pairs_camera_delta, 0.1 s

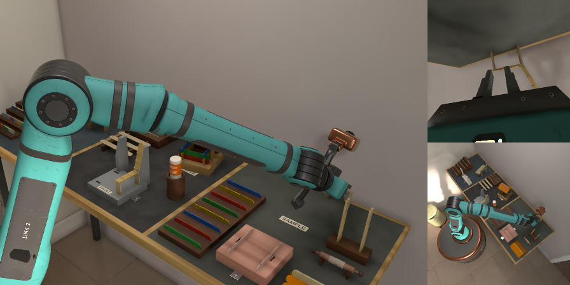R 340 130 1170, 59 32 74, -63 -39 67, 26. Camera 735, 4 -88 -48

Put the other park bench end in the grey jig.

position x=-1 y=+3 z=+2
